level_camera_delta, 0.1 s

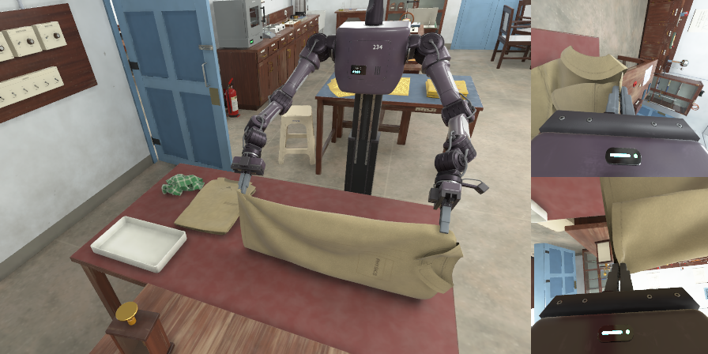R -126 632 880, -26 54 -80, 95 -3 -32, 2. L 447 631 644, -32 54 -78, -21 -84 -50, 3. Base. Camera 932, -4 55 83, 100 7 0

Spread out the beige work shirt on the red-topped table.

R492516483501500500498 L494517483501499500498
